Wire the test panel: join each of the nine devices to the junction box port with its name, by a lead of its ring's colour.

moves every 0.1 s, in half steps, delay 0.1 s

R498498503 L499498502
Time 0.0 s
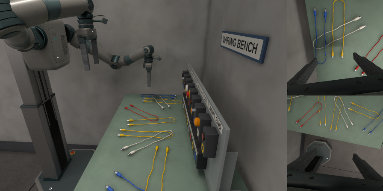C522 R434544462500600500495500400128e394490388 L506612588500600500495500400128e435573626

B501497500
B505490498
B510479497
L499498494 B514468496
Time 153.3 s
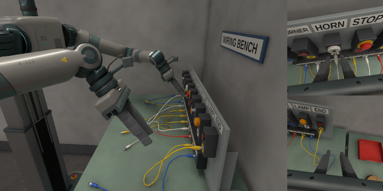C522 R498574353557582496492500400035e392518302 L552595494558581494489500401034e471547574

R460526529500456500500 L433432592e458462590
R463526528500452500500 L435438603e448460598
R465526528501452498500 L439444613501500503500e439458601
R466528526501452498500 L441448617e430458600
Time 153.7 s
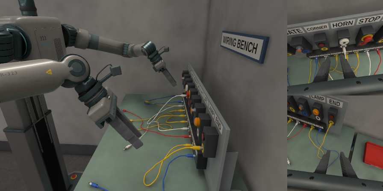C522 R491579358556582510518500402035e383518301 L541584509559581494489500401034e462540591

R465528525501452498500 L441454619e421456599
R462526525500450500500 L445458622e412454598
R462526525500450500500 L446462623e410448591
R463526524500450500500 L449464622499500502500
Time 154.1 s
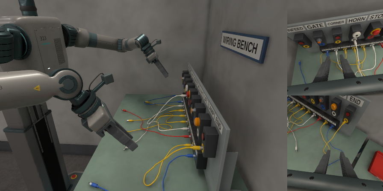C522 R485584362551582526545500411035e378517300 L532576529558581494489500401034e447532608

R463528524500452500500 L454468611
R463528524500452500500 L462474595
R461530523500452500500 L474484562
R463530521501450498500
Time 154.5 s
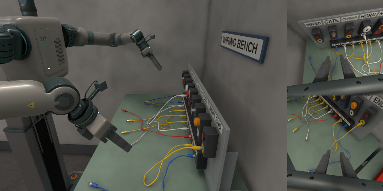C522 R479589366542582539569500427035e377518300 L524571548558581493489500401034e432525619

R461530520501450498500
R461530520500450500500
R461530520500452500500
R461530520500452500500e528508504
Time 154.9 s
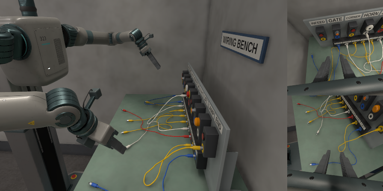C522 R473595369529582550587500450035e379520300 L524571550557582493489500401034e431524620

R459530519500452500500e530510505
R460528517500450500500
R461530515500450500500
R462532514500450500500
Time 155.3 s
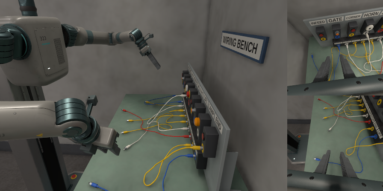C522 R466600372513582556597500477035e383522301 L523571550557582493489500401034e431524620

R463532517502452501500
R464532515500452500500
R462534514500452500500
R462534511500452500500
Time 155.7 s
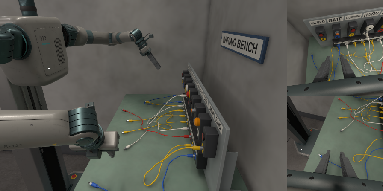C522 R460606375496581558600500507035e389526303 L523571550557582493489500401034e431524620

R464534512500452500500
R465534510500452500500
R466536511500450500500
R467538507500450500500e552522519
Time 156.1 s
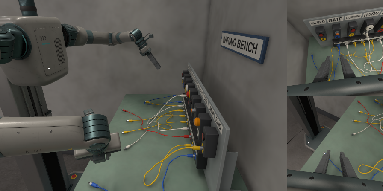C522 R454612377480581555594500535035e396530305 L523571550557582493489500401034e431524620

R467538507500452500500
R470536506500452500500
R471536505500452500500
R473538504500452500500
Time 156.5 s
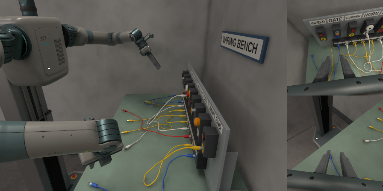C522 R449619378465581547580500560035e404534308 L523571550557582493489500401034e431524620

R475540503500452500500
R477542502500450500500
R478542500500452500500
R481542500500454500500
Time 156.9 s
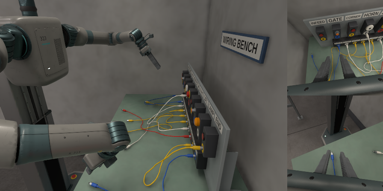C522 R445626378452581535559500581035e412539313 L523571550557582493489500401034e431524620

R486544500500464500500e541522529
R490544501498478499500
R494532498498490499500
hold
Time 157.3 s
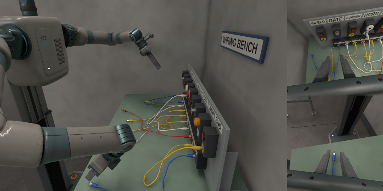C522 R443634379446581525542500591035e417543317 L524571550557582493489500401034e431524620

hold
R497500501500500500500
hold
hold
R498520499
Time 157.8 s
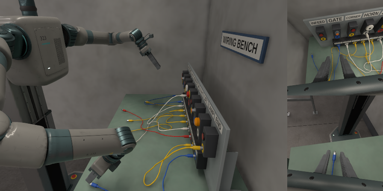C522 R443635378446581524541500591035e417543317 L523571550557582493489500401034e431524620

R498542499
R498552499
R500546500
R500536500
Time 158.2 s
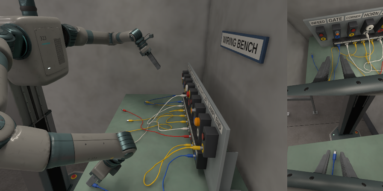C522 R443642378446581524541500591035e418547319 L523571550557582493489500401034e431524620

R498528499
R499518502 L497496501
hold
hold
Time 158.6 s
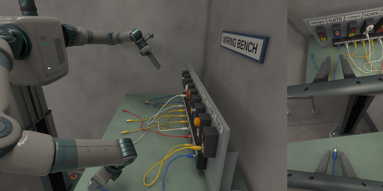C522 R443647378446581524541500591034e418549321 L523571550557582493489500401034e431524620

R498500499500500500466
hold
hold
hold
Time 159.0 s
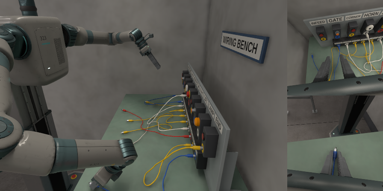C522 R443647379446581524541500591012e419549321 L523570550557582493489500401034e431524620

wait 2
R498476499
R500452500500502500500
R504432505501514498500
R508426510500526500500e480460472
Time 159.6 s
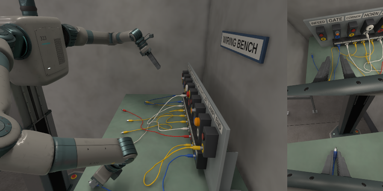C522 R443642379447581525542500591012e417547319 L524570550557582493489500401034e431524620

R513426513500538500500
R517428518500544500500
R523430520502548501500
R525432521502548501500
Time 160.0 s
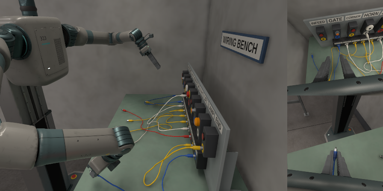C522 R446630381454581535561500580012e412540313 L523570550557582493489500401034e431524620

R530434524502548501500
R533438526500548500500
R537440527500548500500
R541442529500548500500
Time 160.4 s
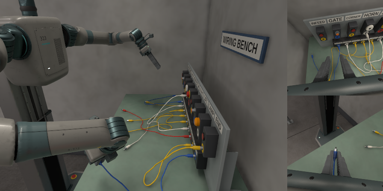C522 R452619385465581547581500559012e406535310 L523570550557582493489500401034e431524620

R544446531500548500500e488476490
R546448532500548500500e489478491
R549452532501548498500e494480494
R550454533501548498500e496484495
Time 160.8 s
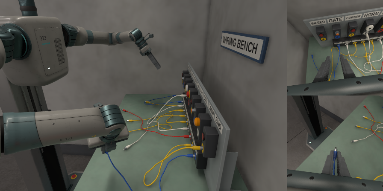C522 R460610390480581555594500533012e404531308 L523570550557582493489500401034e431524620

R555456533503548499500
R556458534502548501500
R558462533500548500500
R559464534500548500500
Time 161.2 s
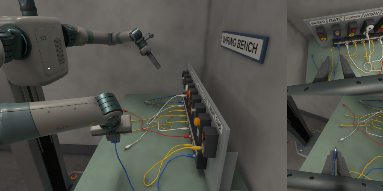C522 R469603396496581559600501505012e404529308 L523570550557582493489500401034e431524620

R559466534501548498500
R561470535501548498500
R562474533500548500500
R563476531500548500500
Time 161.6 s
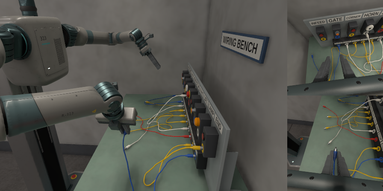C522 R480597402513581557597500477012e408529309 L523570550557582493489500401034e431524620

R563476531500548500500e541496517
R565478533501548498500e545496519
R564482530500548500500
R564484530500548500500
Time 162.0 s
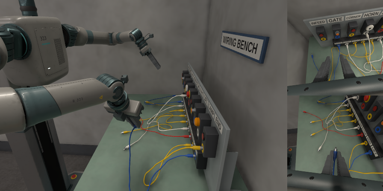C522 R491594407529581551587500451012e415528312 L524570550557582493489500401034e431524620

R565486528500550500500
R568488528499550497500
R566490526499550497500
R566494526498550499500
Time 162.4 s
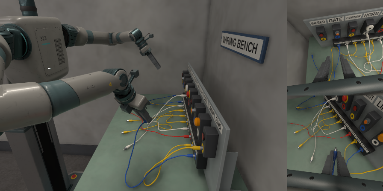C522 R503592412542581541569500428012e425531318 L524570550557582493489500401034e431524620

R566496524500548500500
R566498524500548500500
R565500521501548498500
R565502521499550497500
